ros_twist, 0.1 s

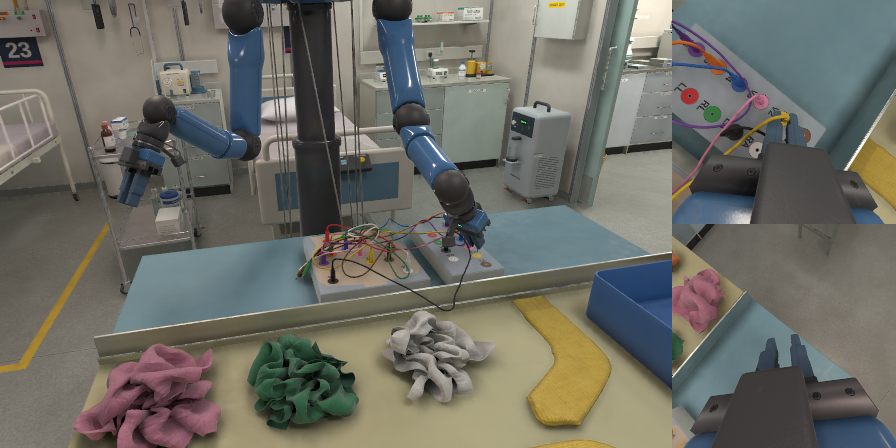R 432 -531 254, 45 -40 -80, -66 -75 0, 21. L 549 298 91, -28 50 -82, 87 50 0, 10. Base. Camera 1483 -239 630, -89 17 -42, 20 98 -3

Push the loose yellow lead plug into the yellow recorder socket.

right_twist: {linear: {x: 0.000, y: 0.000, z: 0.000}, angular: {x: 0.00, y: 0.00, z: 0.00}}
right_gripper: {position: 0.021}
left_twist: {linear: {x: -0.005, y: -0.004, z: -0.034}, angular: {x: 0.00, y: 0.00, z: 0.00}}
left_gripper: {position: 0.000}
cmd_vel: {linear: {x: 0.000, y: 0.000}, angular: {z: 0.00}}
